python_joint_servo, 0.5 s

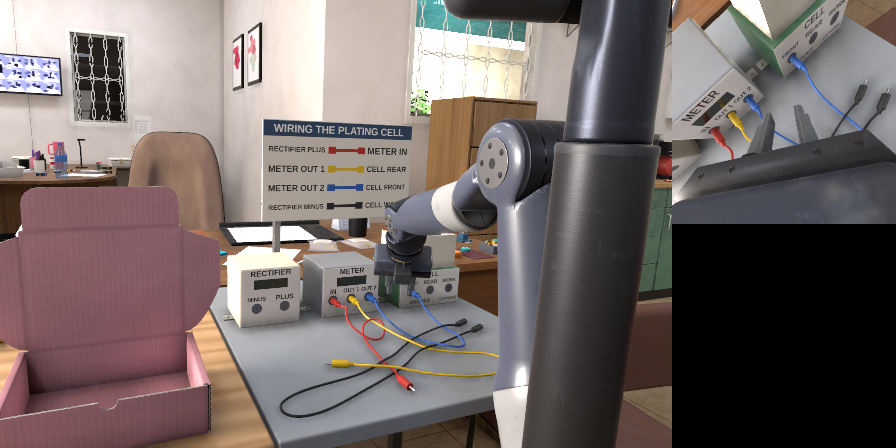R joints 7 21 83 -20 40 32, 604 -119 85, 56 -29 -78, -47 -88 0, 31. Torso joints 218. Base. Camera -258 402 396, 90 -39 -18, -39 -92 3
arm.servo_j([0.127, 0.375, 1.454, -0.352, 0.693, 0.560])
arm.gripper.move(0.031)
torso.move(0.218)
base.move(0.000, 0.000, 0.000)

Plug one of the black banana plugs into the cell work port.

arm.servo_j([0.201, 0.382, 1.521, -0.722, 0.676, 1.065])
